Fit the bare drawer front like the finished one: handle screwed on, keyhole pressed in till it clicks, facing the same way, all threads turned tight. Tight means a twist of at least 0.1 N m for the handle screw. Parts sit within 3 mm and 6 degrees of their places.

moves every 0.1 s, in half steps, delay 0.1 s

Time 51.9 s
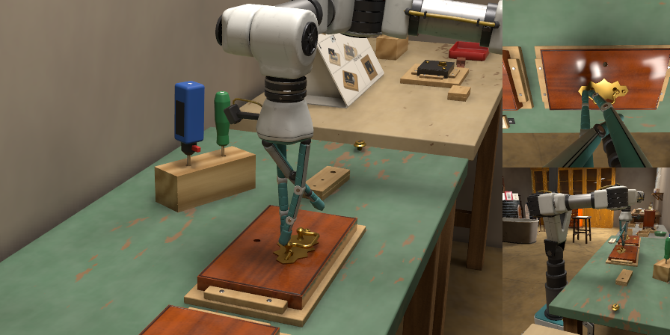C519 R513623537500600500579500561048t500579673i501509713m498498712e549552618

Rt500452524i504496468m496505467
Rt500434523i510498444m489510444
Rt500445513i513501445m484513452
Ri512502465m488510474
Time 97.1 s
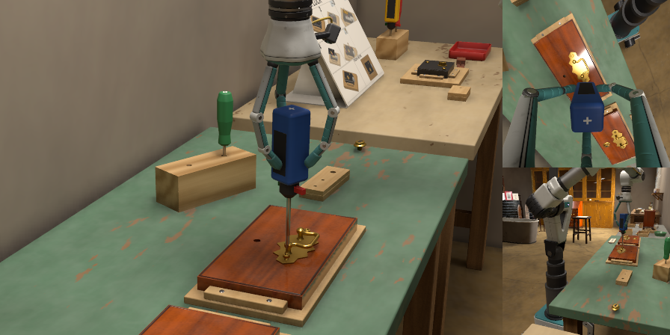C519 R515595535502600501517501401041t500471699i523514699m479513699e564505606

R502500496
R502504494
R502508494
R502510496
R502510496
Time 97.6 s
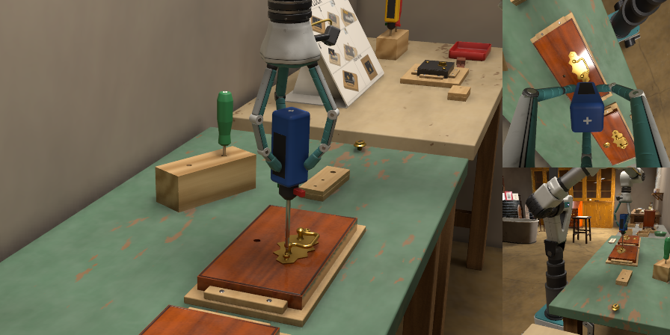C519 R515596535502600501517501401041t500471699i523514699m479513699e564505606

R502512498
R502512498
R502514498
R500512498
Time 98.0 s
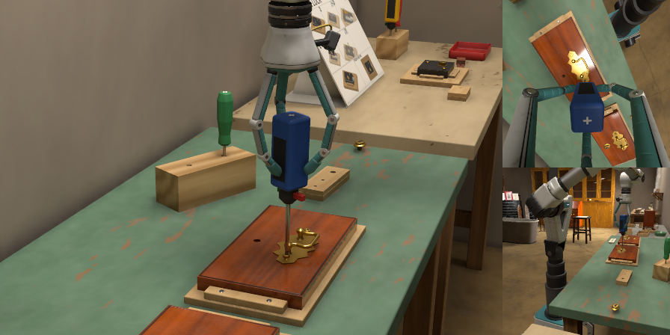C519 R515597535502600501517500401041t500471698i523514699m479513699e563506606

R500510498
R500508498m526484490
hold
R502506498
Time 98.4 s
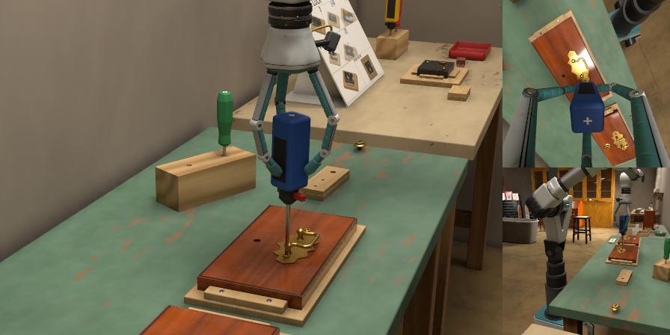C519 R515597535502600501517501401041t500472698i524514699m480513698e563506606

hold
hold
hold
R502506498
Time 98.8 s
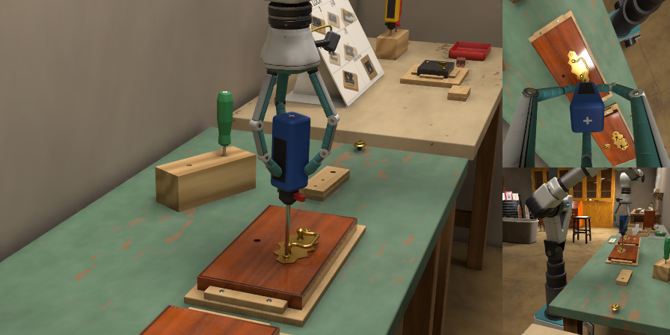C519 R515597535502600501517501401041t500472698i524514699m480513698e563506606

hold
hold
R500508498502502500500
hold
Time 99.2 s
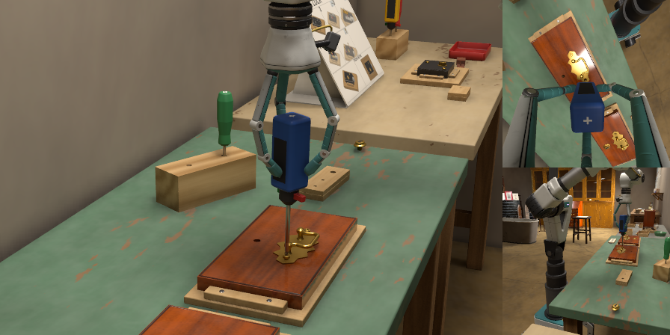C519 R515597535502600501517501401041t500472698i524514699m480513698e563506606

R502506498
R502506498
hold
hold
